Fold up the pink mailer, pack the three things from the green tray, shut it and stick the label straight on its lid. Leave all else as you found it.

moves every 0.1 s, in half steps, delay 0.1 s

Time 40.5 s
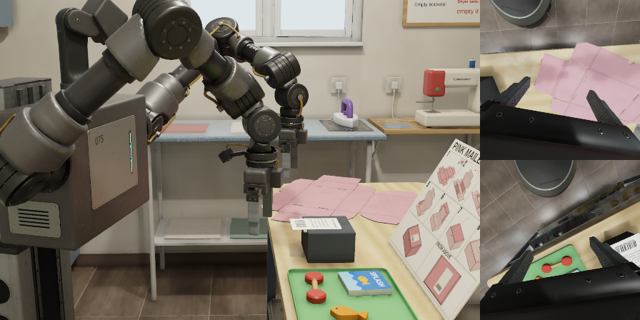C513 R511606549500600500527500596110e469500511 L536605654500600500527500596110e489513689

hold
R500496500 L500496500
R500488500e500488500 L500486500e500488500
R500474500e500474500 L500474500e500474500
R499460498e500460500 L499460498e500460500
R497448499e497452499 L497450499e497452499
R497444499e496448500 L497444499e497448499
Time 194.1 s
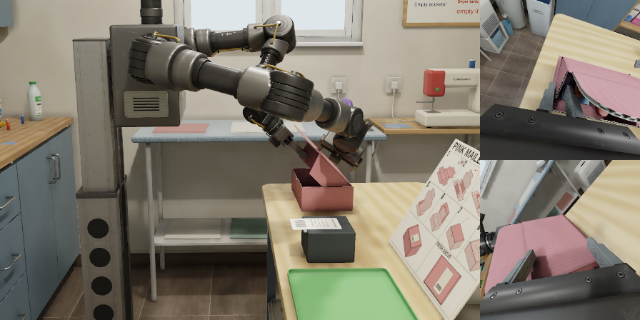C513 R571599675498550587581551472100e526540574 L553606716571570502505498400020e533511740

Re503494501 L465466504e477442438
L460460489498508501480e475442437
L458454453480520500500e480452469
L453454418465532500500e497470523
L458458394457540501500
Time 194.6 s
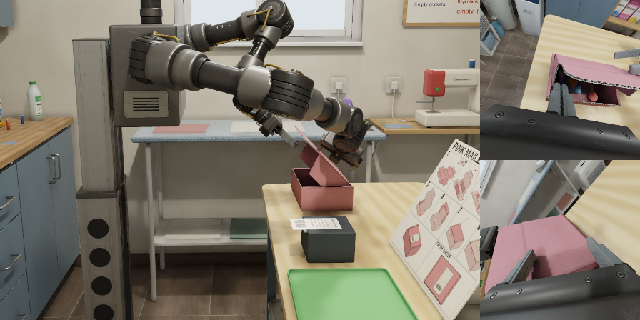C513 R571599675499550587582551472100e527539575 L544597712571570490493494400000e529499729

L466458386457540501500
L470446391459538500500
L480430404466530497500
L503412416479518496500
L518416431490508498500
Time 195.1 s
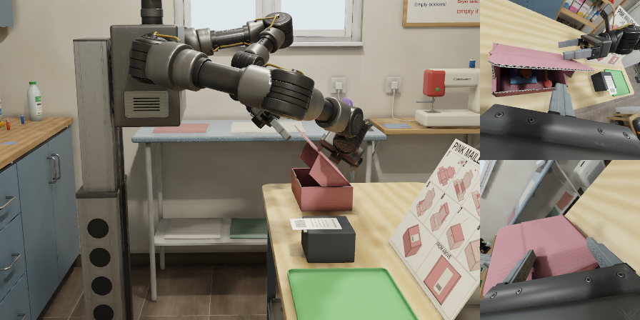C513 R572599675499550587581551472100e527539574 L537585687562561451466464413000e533508760

L516446456
L505480482
hold
L502500504
hold
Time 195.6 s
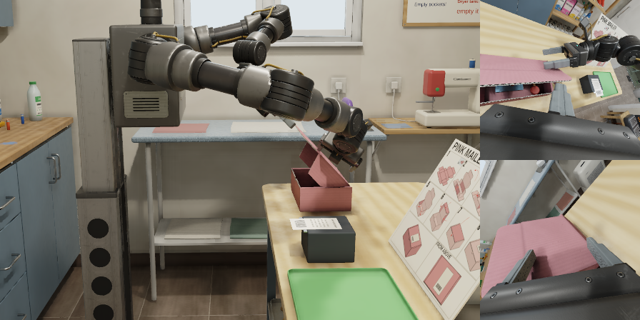C513 R571599675499550587581551472100e527539574 L540576680561560448464463414000e532501760

hold
hold
L501500497
hold
hold
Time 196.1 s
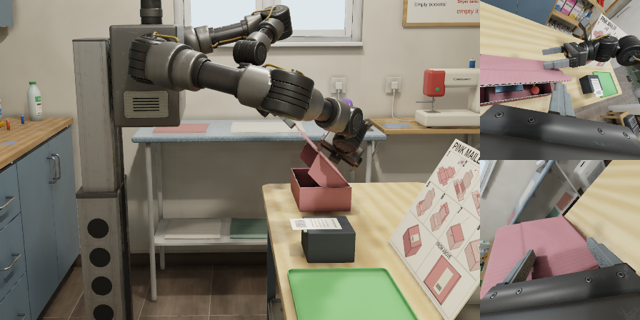C513 R571599675499550587581551472100e527540574 L540576680561560448464463414000e532502760

hold
Le497488499
Le493466488
Le486442478
Le481432471
Le478430464
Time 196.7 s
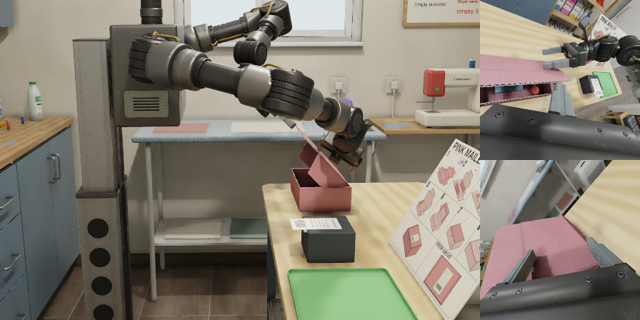C513 R571599675499550587582551472100e527539574 L540576680561559448464462415000e531496758

L501500497e479440466
R498500496 L511504495502500504500e487468484
R499500492500498500500 L520510491501500506500e498496505
R500504491499500503500 L521512493e506516515
R503508497500502504500 L516512497e508520514
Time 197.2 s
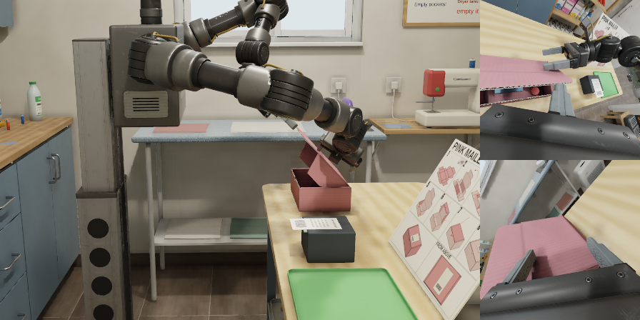C513 R571599674499550587582551472100e526539574 L542577679561561449465462414000e527486752

R506516499500506511500 L504512500499500498500e508520503
R509524500500508515500 L497512499499500494500e506518489
R511532500498512520500 L491518500500500491500e507520471
R513534501499514522500 L488522498502500488500e508522457
R515536500499514522500 L487528499502500484500
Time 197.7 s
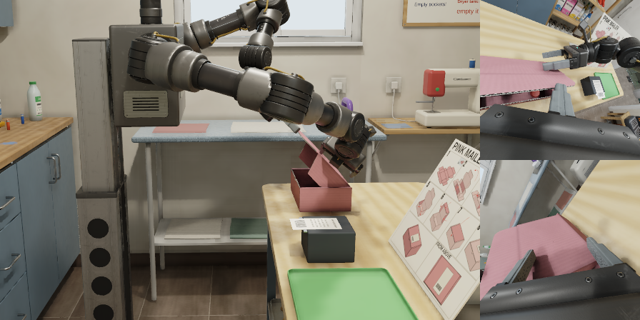C513 R573603674498549587575559469100e527542576 L543579678562559448464463414000e529490752

R513534501499512522500 L487534499501500482500
R509524500499508513500 L487538499500500485500
R500522500 L489542500500500489500e500528415
R494518501 L494544501501498493500e496532430
R494514501 L497544499e505542476
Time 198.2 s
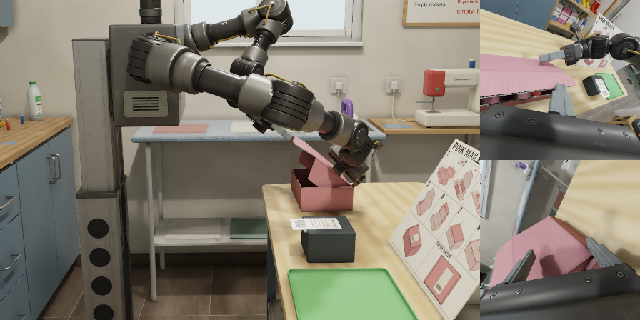C513 R576609674499549587564567462100e527546579 L539586678568551448460467415000e530497737

L499546498503500501500e517548530
L506540499e517540554
R492512501 L514524498500498500500e508528544
L515504495499498498500e504512524
Le499502507
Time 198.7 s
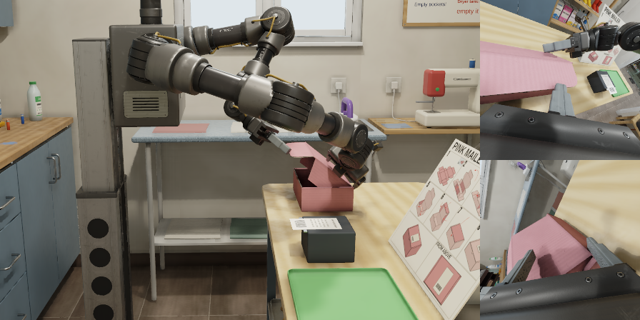C513 R576610674500550587564566462100e527547579 L538595679569551449460468414000e532505740

hold
hold
hold
L508510499e506518519
R494506502 L518512501e511540545
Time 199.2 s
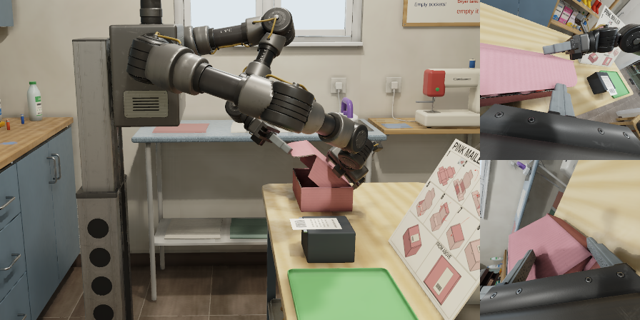C513 R576610674499550587564567462100e527547579 L538595678569551449460468414000e533505741

L526516504e511556561
R494508502 L532510508e509546555
L532514504e504542544
R491512500 L526530500e502570540
R489516500 L521548498e499604542
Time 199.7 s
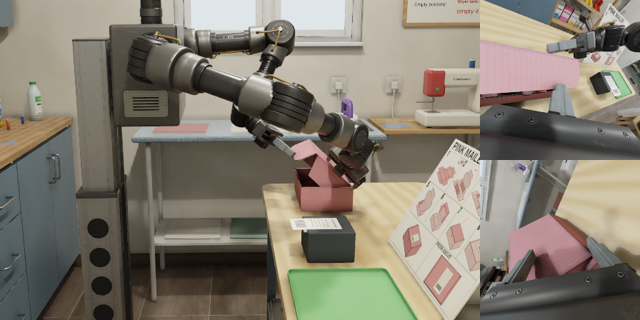C513 R576610674500549587563568462100e527547579 L541598680569552449460468414000e534515752

R489520500 L520550500e496604545
R492518501 L524536500e490572543
R494522501 L522526501e491548534
R496528500499498503495 L515524500e492544523
R496534500 L509526500e493544514
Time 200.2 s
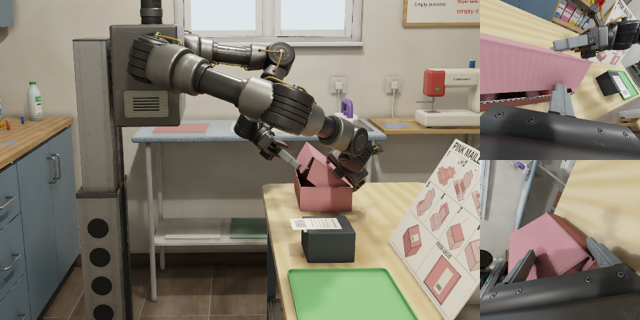C513 R576612674499549587563568462100e527549580 L545607680569551449460468414000e534534762

R497536499 L504526500e491542510
R497534499497498499495 L500522500e491540508
R497532497 L496514500e491536508
R495534498497498497495 L491508500e491538504
R495532498 L489504500e491536504
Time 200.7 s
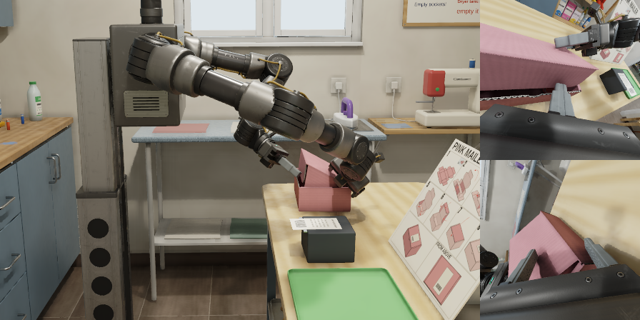C513 R577617674499548588562569463091e527552582 L545613680569551449460468414000e532544764

R497530497495498498497 L481490497e489538505
R499528498 L471478498e487542506
R499520498 L472474510499500507500
R497514499 L485474526497500514500
R497512499 L500474539497500519500
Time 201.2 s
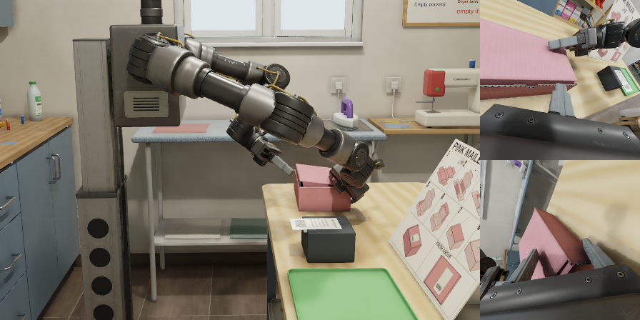C513 R577622673498549587562569463085e527554584 L539611680568552449460468414000e529551767

R497512499 L499478544501502522500
R500510500 L499476553500500526500
R499512498e502502504 L498466571500500535500e494354546
R499512498 L498464581500500541500e476378571
L498474562502500530500e476418556
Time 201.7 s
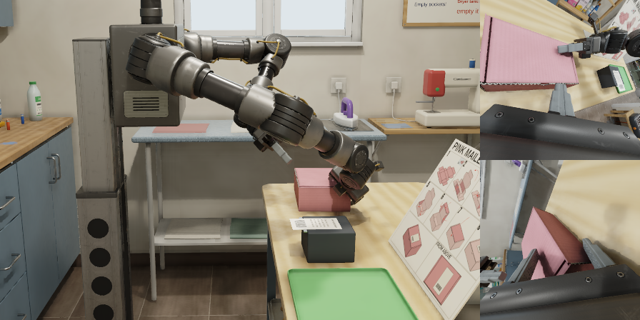C513 R576623673498549587562569463085e527555585 L539604690558562447467459415000e531524777

Le490464517
hold
R499506498497500499497
hold
R500506500
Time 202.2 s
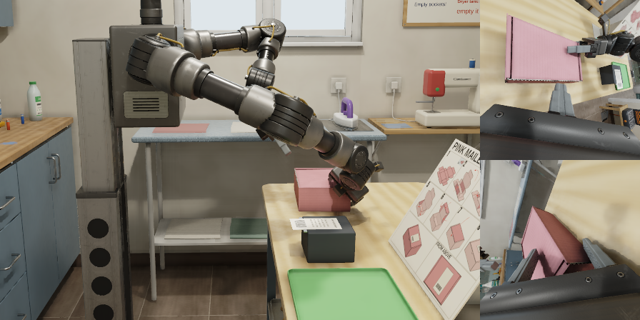C513 R576624673498549587562569463086e527555584 L538601698549570448472456415000e528514784

R500506500497500499490
hold
R498512496497500499507
hold
hold
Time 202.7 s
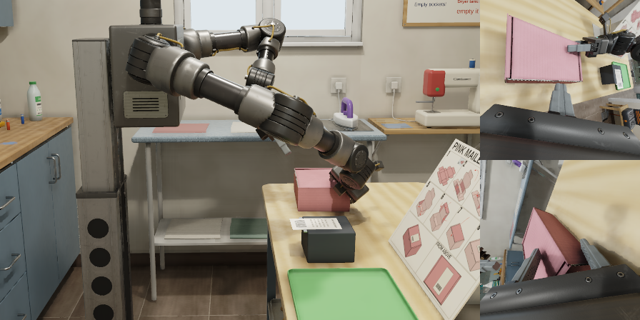C513 R576623674498549587562569463077e527555584 L538601698549570448472456415000e528513784

R500506500
hold
hold
L503500503
hold
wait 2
